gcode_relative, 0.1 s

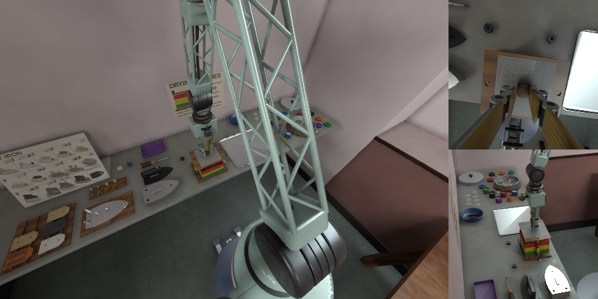R 602 -3 171, 0 0 -100, 0 -100 0, 26. Base. Head -28 49. Camera 49 174 838, 58 -31 -75, -47 -88 0

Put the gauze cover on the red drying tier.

G91 G1 X0.4 Y0.9 Z-2.3 A0.0 B0.0 C0.0 S15.8
